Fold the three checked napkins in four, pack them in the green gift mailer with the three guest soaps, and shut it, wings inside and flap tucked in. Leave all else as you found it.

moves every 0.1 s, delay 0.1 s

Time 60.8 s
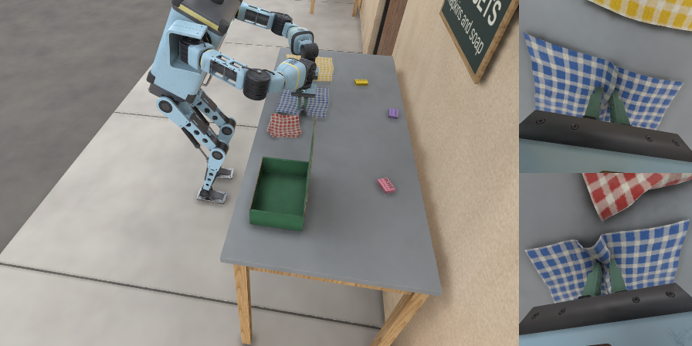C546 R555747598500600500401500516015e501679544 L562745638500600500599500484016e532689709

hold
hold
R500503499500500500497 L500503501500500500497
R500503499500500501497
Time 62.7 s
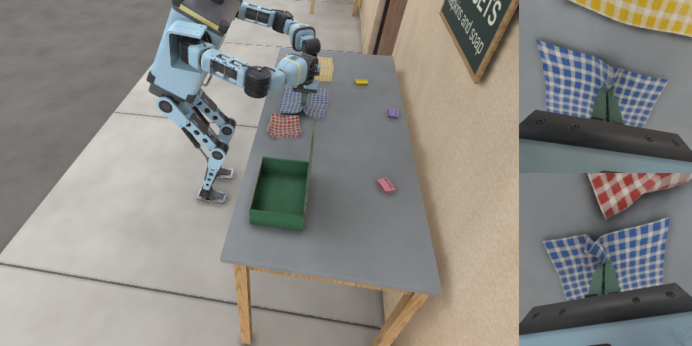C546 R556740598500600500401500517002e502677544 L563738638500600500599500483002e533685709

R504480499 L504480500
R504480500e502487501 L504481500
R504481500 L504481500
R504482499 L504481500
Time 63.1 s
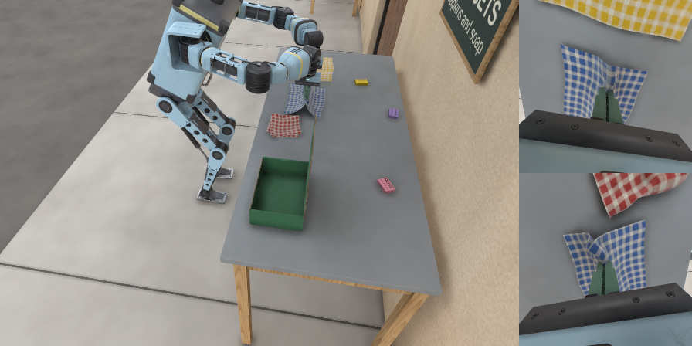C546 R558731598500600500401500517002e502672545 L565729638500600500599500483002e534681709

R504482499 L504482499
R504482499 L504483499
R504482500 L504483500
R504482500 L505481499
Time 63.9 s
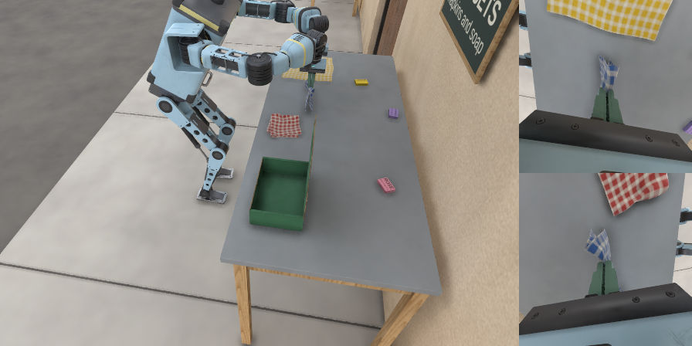C546 R562714597500600500401500517002e504664547 L569712637500600500599500483002e535672706

R502490500 L503490500
R501496500499499498500 L501495500499500498500e501495502
R500500500499500496500 L499500500499500496500e501497507
R497504500499500495500 L498504500499500495500
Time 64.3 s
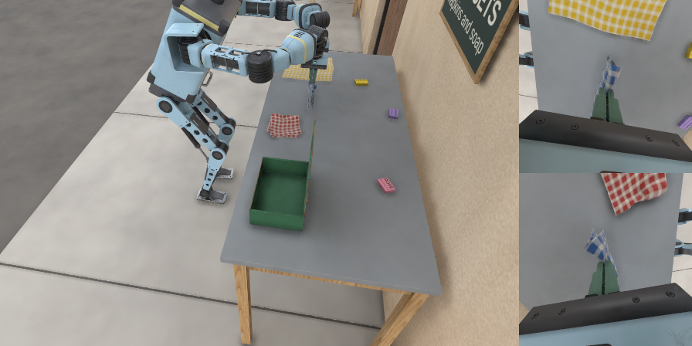C546 R563711598502600499401502516002e504662547 L570709637502600500599498483002e535669705

R495508500499500494500 L496507501499500494500
R493510500499500494500 L493510501499500494500
R492510501499500494500e493501490 L492511501499500494500
R492511501499500494500 L492510501499500494500
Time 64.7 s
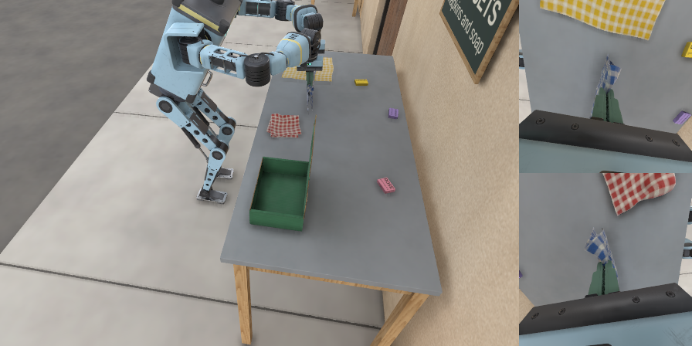C546 R561714598511599498402511516002e502663544 L567712637511599498598489483002e535671710

R491511502499500494500 L491510502499500494500
R490512502499500494500 L490512502499500494500
R490512502499500493500 L489513502499500493500
R489513502499500493500 L488513502499500493500
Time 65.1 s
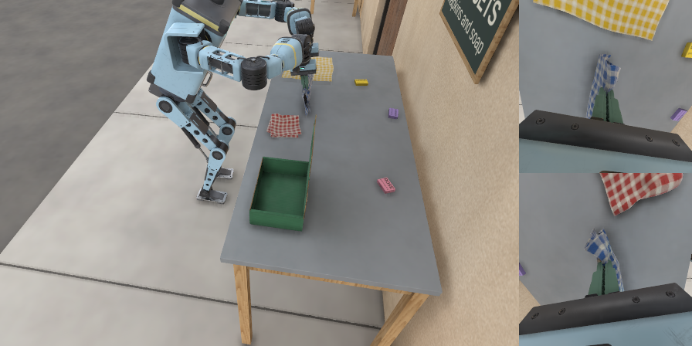C546 R557719599521598497404521516002e499665540 L563718638521598496596479484002e535674715

R486515502499500493500 L487514502499500493500
R485516502498501493500 L486516503499500493500
R485516502498500493500 L484516502498500493500
R484516502498500493500 L484516503499500493500
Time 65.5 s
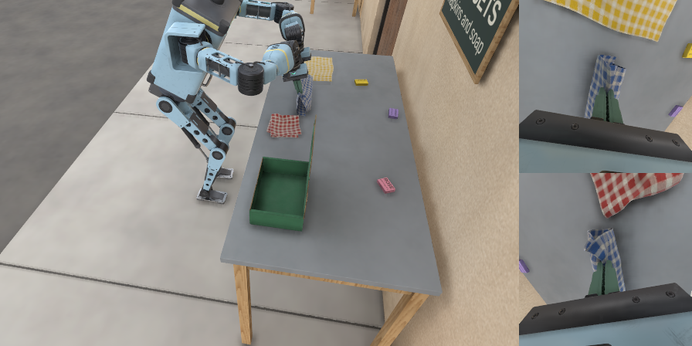C546 R550725600531595494407532516002e496668536 L557724639531595495593468484002e535678719

R484516503499500493500 L484515503499500493500e499506505
R485515503499500493500 L484515502499500493500
R486514502499500493500 L485513502499500493500
R487512502499500493500e496507497 L487512503499500494500
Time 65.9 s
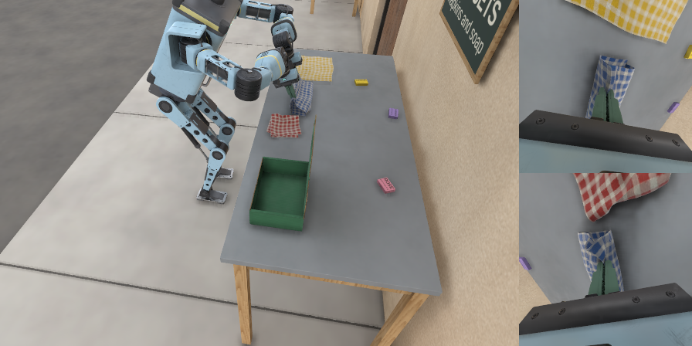C546 R544732601542591493411542515002e493673533 L550731640542591493589458485002e534682721

R487511502499500494500e498506500 L488510502499500494500
R488510502499500495500 L488510502499500495500
R488510501499500496500 L488510502499500496500
R489509502499500496500 L489509502500500496500
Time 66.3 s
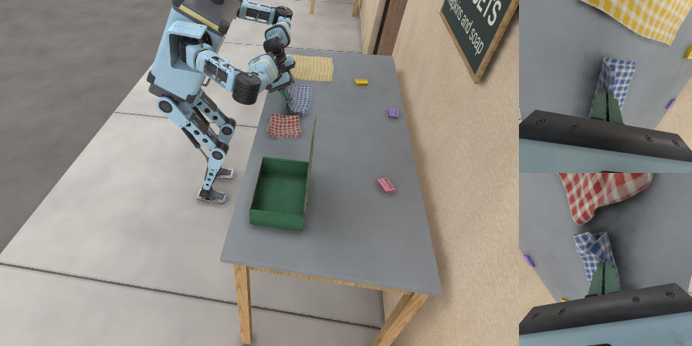C546 R538737602549587492415550514002e492676532 L544735641549587491586450486002e534685722

R489508502499500496500 L489508502500500496500
R489508502499500496500 L489508502499500496500
R490508501499500496500 L489507502499500496500
R490507501499500496500 L489507502500500496500
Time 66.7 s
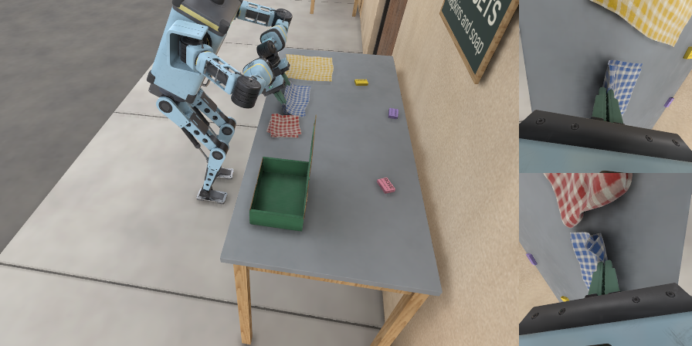C546 R533741603555583491418556514002e491680533 L540739642554583491582445486002e533689721

R490507501499501496500 L490506501500500496500
R492505502499501496500 L492505501499500496500
R493504502499500497500 L493504501499500497500
R495503501 L495503501500500498500
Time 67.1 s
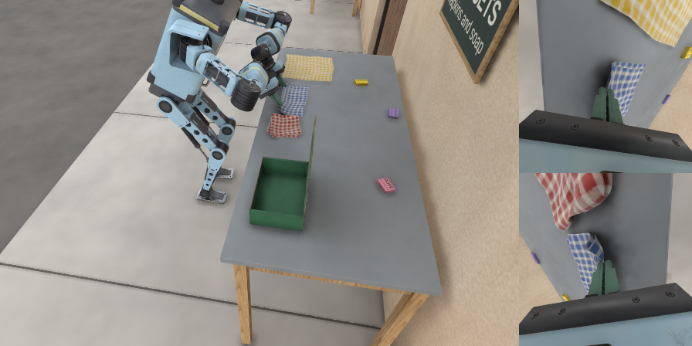C546 R529743603560580490422561513002e491684533 L536742642559580490579440487002e532691720

R497502500500500499500 L497502501
L499501500500500499500
hold
L500500500
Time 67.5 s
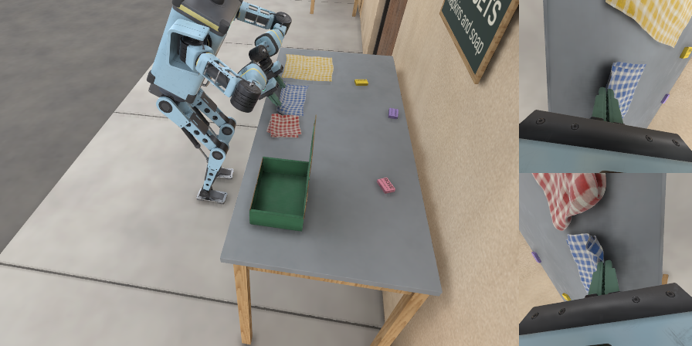C546 R528744603561579490422562513002e491685534 L535742643561579490578438487002e532692719

hold
R500500500500500500510 L500500500500500500510
R500500500500500500507 L500500500500500500507
hold
hold
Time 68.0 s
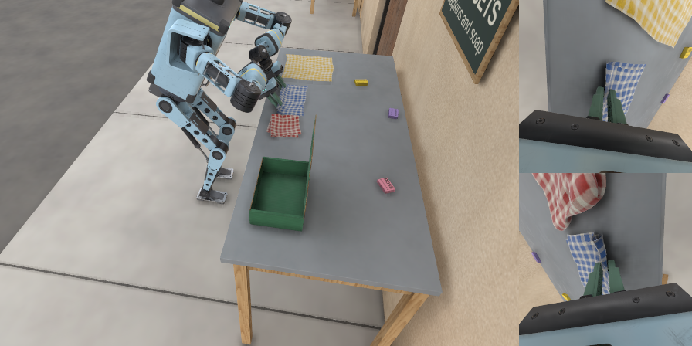C546 R528744603561579490422561513009e491685533 L535742643561579490578438487008e532692719

R500500500500500500508 L500500500500500500508
R500499500 L500499500
hold
hold
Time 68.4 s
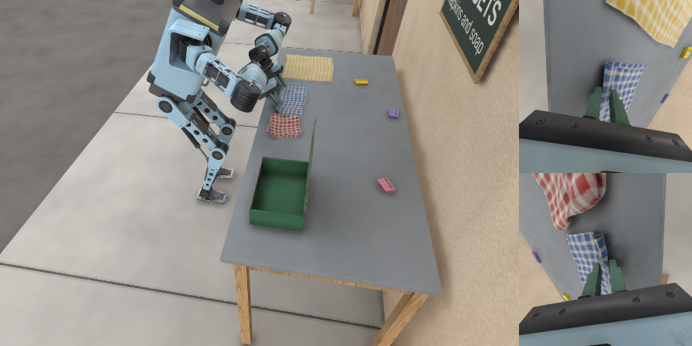C546 R528744603561579490422561513016e491685533 L534742643561579490578438487016e532692719

R500499500 L499499500
R496495501 L496495501
R492490502500500500503 L492490501500500500503
R490486502e502492500 L491486502e502492496
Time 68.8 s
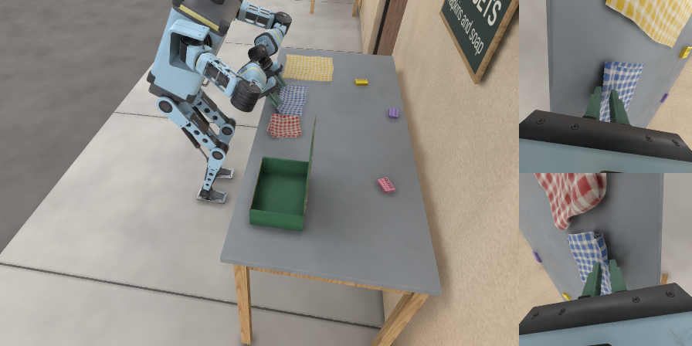C546 R527742604560579490422561513017e491685533 L533741643561579490578438487017e532692719

R491485501501501500503e502491500 L492485501500501501503
R495487501504505500500 L496486500503505504500
R499490501507510500503 L501490499507510507503
R500491501509513500500 L506491498508512508500
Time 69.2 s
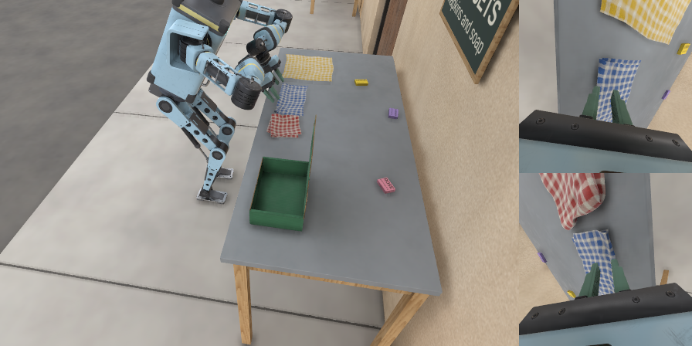C546 R524736604560579490423561520025e491682533 L530734643557582489579442480025e533688719

R501491501510513500503 L509492498508512509504
R502491501510513500500 L512491498508512509500
R502492501509513500504 L513492497507512508503
R502494502509513500500 L514493497507512508500
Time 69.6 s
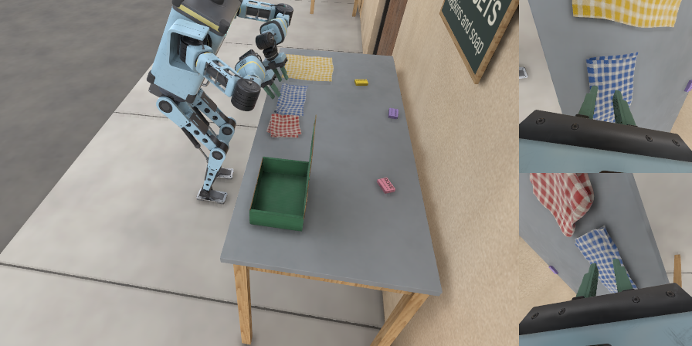C546 R524732605558581490430556544032e491684533 L535731642544589490580457459032e534682721

R502495502509512500503 L514494498507512509503
R502496502509512500500 L513496498507512509500
R502498503509513500500e502503502 L512498498507513508500
R502500503509513500500 L511500497506514506500
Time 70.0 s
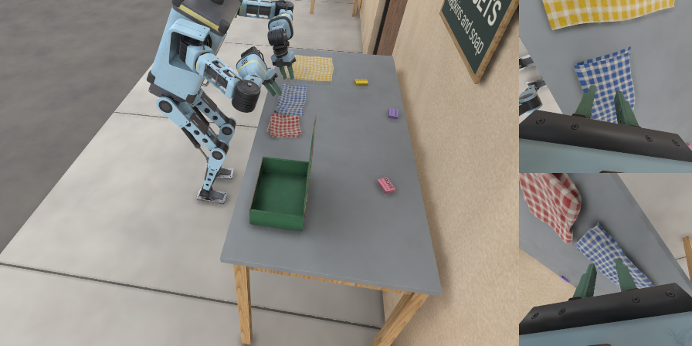C546 R525730606556582490440548564035e491685534 L541728641530595494576473440035e535677722

R503500503509513500503 L511501496504516504503
R503500504508513500500 L510501494503517503500
R503500506508513500500 L509500493503517503500
R503500507508513500500 L509500491503517504500
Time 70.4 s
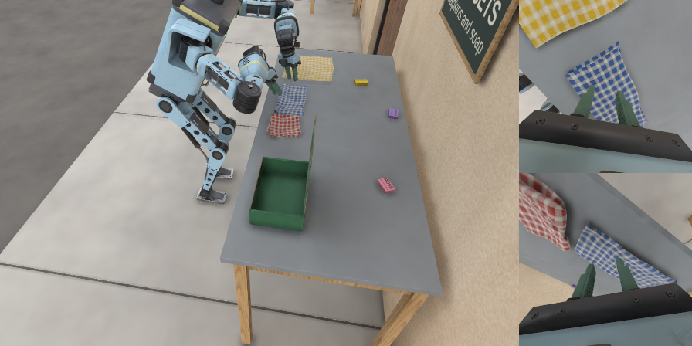C546 R526730607554584490455539580038e492688535 L545729639522597494560482422038e535675720

R504500507508513500503 L509500490503516504503
R504501507508513500500 L508500489503516503500
R504501508508513500500 L508500488503517503500
R505500510508513500500e506506510 L508501488503517503500
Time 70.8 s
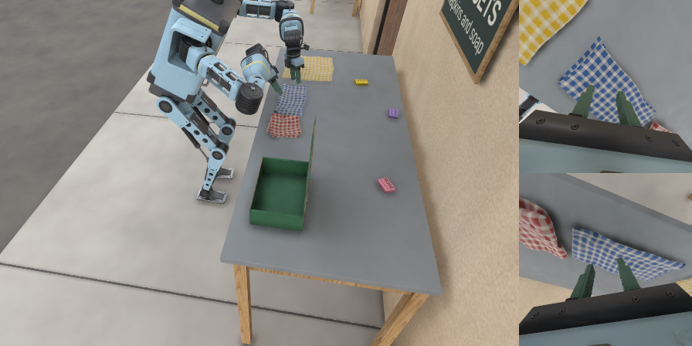C546 R528730611551585490473527592041e494692539 L549729634514599494539489409041e535675716

R505500511508513500500e507505511 L508501487502517503503
R506501511508513500500e506506511 L507501486502517504500
R505501511509513501504e506503510 L507501485503517504500
R505501512509513501500e507502511 L507501484503517503500
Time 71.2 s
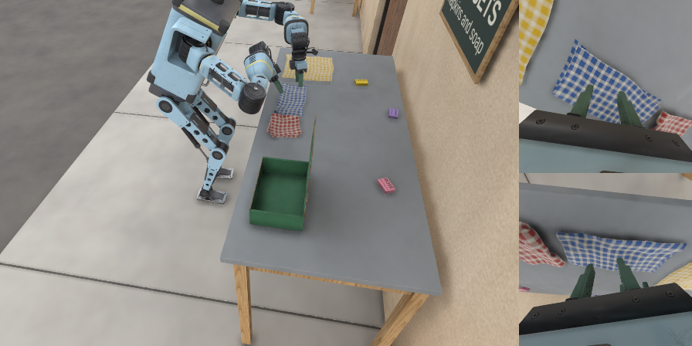C546 R530731615549587490492515598041e496695544 L552729628507600495514494401044e535674709

R506501512508513500504e508501512 L506501484503517503500
R507501513508513500500e508501512 L506501484503517503500
R506501513507512500500e508499512 L505501485503515503503
R503501508505508500500e505498507 L503501490501509502500
